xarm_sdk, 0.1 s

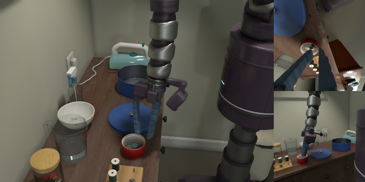R 424 275 88, 10 29 -95, -97 23 -4, 26. Camera 369 1045 778, 10 -83 -55, -99 -12 0
arm.set_servo_cartesian([423.6, 274.8, 87.7, -177.9, 17.7, -102.5])
arm.set_gripper_position(188)

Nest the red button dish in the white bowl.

arm.set_servo_cartesian([426.9, 279.2, 64.0, -177.8, 17.7, -102.5])
